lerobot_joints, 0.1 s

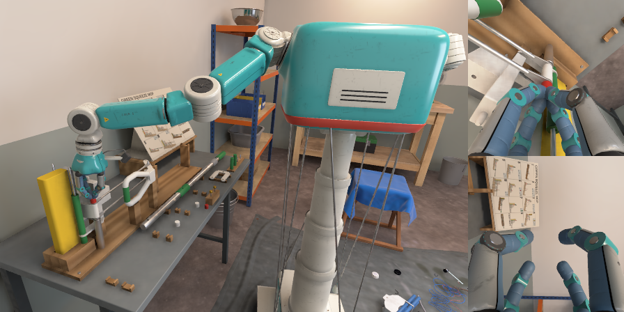R joints 73 33 -93 120 118 21 -3, 309 122 433, 3 100 -2, 71 -1 70, 42, tips 0 -28 123, 28 0 123, 0 28 123, -28 0 123. L joints -54 33 75 50 62 -78 -31, -309 729 196, 0 10 -100, -31 -95 -9, 0, tips 0 6 123, 8 0 124, 0 -6 124, -7 0 123. Torso joints 623. Base. Camera -920 295 584, 93 7 -37, 9 -99 4
{"right_j1.pos": 73.5, "right_j2.pos": 33.5, "right_j3.pos": -92.9, "right_j4.pos": 119.7, "right_j5.pos": 118.3, "right_j6.pos": 20.9, "right_j7.pos": -2.8, "right_grip.pos": 33, "right_thumb_x.pos": 0.0, "right_thumb_y.pos": -27.7, "right_thumb_z.pos": 123.4, "right_index_x.pos": 27.6, "right_index_y.pos": 0.0, "right_index_z.pos": 123.4, "right_middle_x.pos": 0.0, "right_middle_y.pos": 27.6, "right_middle_z.pos": 122.6, "right_ring_x.pos": -28.1, "right_ring_y.pos": 0.0, "right_ring_z.pos": 123.2, "left_j1.pos": -54.2, "left_j2.pos": 32.8, "left_j3.pos": 75.4, "left_j4.pos": 50.4, "left_j5.pos": 61.7, "left_j6.pos": -78.0, "left_j7.pos": -31.3, "left_grip.pos": 0, "left_thumb_x.pos": 0.0, "left_thumb_y.pos": 6.1, "left_thumb_z.pos": 123.1, "left_index_x.pos": 7.7, "left_index_y.pos": 0.0, "left_index_z.pos": 123.9, "left_middle_x.pos": 0.0, "left_middle_y.pos": -6.3, "left_middle_z.pos": 123.6, "left_ring_x.pos": -7.2, "left_ring_y.pos": 0.0, "left_ring_z.pos": 123.2, "t1.pos": 622.5, "forward.pos": 0.0, "left.pos": 0.0, "turn_left.pos": 0.0}

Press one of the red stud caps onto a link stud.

{"right_j1.pos": 74.2, "right_j2.pos": 33.1, "right_j3.pos": -93.2, "right_j4.pos": 119.7, "right_j5.pos": 119.3, "right_j6.pos": 21.4, "right_j7.pos": -3.4, "right_grip.pos": 33, "right_thumb_x.pos": 0.0, "right_thumb_y.pos": -27.5, "right_thumb_z.pos": 122.7, "right_index_x.pos": 27.4, "right_index_y.pos": 0.0, "right_index_z.pos": 123.4, "right_middle_x.pos": 0.0, "right_middle_y.pos": 27.4, "right_middle_z.pos": 122.6, "right_ring_x.pos": -28.3, "right_ring_y.pos": 0.0, "right_ring_z.pos": 123.3, "left_j1.pos": -53.3, "left_j2.pos": 33.3, "left_j3.pos": 74.9, "left_j4.pos": 48.1, "left_j5.pos": 61.7, "left_j6.pos": -77.4, "left_j7.pos": -32.3, "left_grip.pos": 0, "left_thumb_x.pos": 0.0, "left_thumb_y.pos": -0.4, "left_thumb_z.pos": 119.5, "left_index_x.pos": -3.4, "left_index_y.pos": 0.0, "left_index_z.pos": 118.6, "left_middle_x.pos": 0.0, "left_middle_y.pos": 4.1, "left_middle_z.pos": 118.4, "left_ring_x.pos": 2.8, "left_ring_y.pos": 0.0, "left_ring_z.pos": 118.5, "t1.pos": 622.0, "forward.pos": 0.0, "left.pos": -0.3, "turn_left.pos": 0.0}
